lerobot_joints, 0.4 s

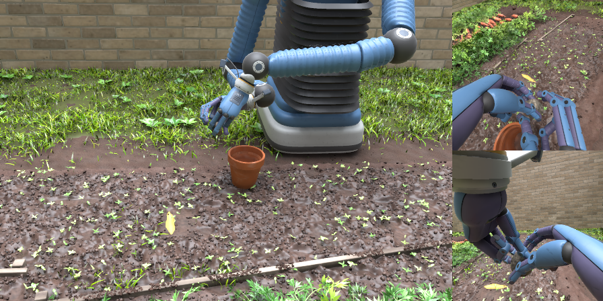R joints 12 13 -2 119 -66 -72 125, 614 -480 315, 75 -43 -50, -22 -88 43, 60, tips 15 4 143, 24 79 143, 6 79 142, -9 32 70. L joints 91 -10 -91 75 -130 55 -100, 612 -481 319, -41 -34 -85, -88 39 27, 23, tips 15 -26 145, 24 -59 142, 6 -68 142, -9 -36 57. Torso joints 18. Camera 1914 -560 896, -89 8 -46, 8 100 2
{"right_j1.pos": 12.0, "right_j2.pos": 12.6, "right_j3.pos": -1.7, "right_j4.pos": 119.3, "right_j5.pos": -66.1, "right_j6.pos": -71.8, "right_j7.pos": 125.0, "right_grip.pos": 52, "right_thumb_x.pos": 14.5, "right_thumb_y.pos": 3.7, "right_thumb_z.pos": 143.3, "right_index_x.pos": 23.8, "right_index_y.pos": 79.1, "right_index_z.pos": 142.6, "right_middle_x.pos": 6.3, "right_middle_y.pos": 78.5, "right_middle_z.pos": 141.6, "right_ring_x.pos": -8.8, "right_ring_y.pos": 31.6, "right_ring_z.pos": 70.4, "left_j1.pos": 90.9, "left_j2.pos": -10.4, "left_j3.pos": -91.5, "left_j4.pos": 74.8, "left_j5.pos": -130.1, "left_j6.pos": 55.5, "left_j7.pos": -100.3, "left_grip.pos": 20, "left_thumb_x.pos": 14.7, "left_thumb_y.pos": -25.9, "left_thumb_z.pos": 144.6, "left_index_x.pos": 24.1, "left_index_y.pos": -59.4, "left_index_z.pos": 142.2, "left_middle_x.pos": 6.1, "left_middle_y.pos": -67.7, "left_middle_z.pos": 142.3, "left_ring_x.pos": -8.7, "left_ring_y.pos": -35.9, "left_ring_z.pos": 57.3, "t1.pos": 17.8}

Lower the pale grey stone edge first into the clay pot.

{"right_j1.pos": 11.5, "right_j2.pos": 12.5, "right_j3.pos": -1.6, "right_j4.pos": 119.2, "right_j5.pos": -66.3, "right_j6.pos": -71.5, "right_j7.pos": 125.6, "right_grip.pos": 52, "right_thumb_x.pos": 14.7, "right_thumb_y.pos": 4.1, "right_thumb_z.pos": 143.3, "right_index_x.pos": 23.8, "right_index_y.pos": 79.3, "right_index_z.pos": 142.6, "right_middle_x.pos": 6.2, "right_middle_y.pos": 77.7, "right_middle_z.pos": 141.5, "right_ring_x.pos": -8.8, "right_ring_y.pos": 31.7, "right_ring_z.pos": 70.6, "left_j1.pos": 91.3, "left_j2.pos": -10.4, "left_j3.pos": -91.2, "left_j4.pos": 74.8, "left_j5.pos": -129.6, "left_j6.pos": 55.6, "left_j7.pos": -100.7, "left_grip.pos": 7, "left_thumb_x.pos": 15.7, "left_thumb_y.pos": -41.4, "left_thumb_z.pos": 143.9, "left_index_x.pos": 22.7, "left_index_y.pos": -51.4, "left_index_z.pos": 139.2, "left_middle_x.pos": 6.5, "left_middle_y.pos": -61.0, "left_middle_z.pos": 139.8, "left_ring_x.pos": -8.7, "left_ring_y.pos": -35.9, "left_ring_z.pos": 57.2, "t1.pos": 17.9}
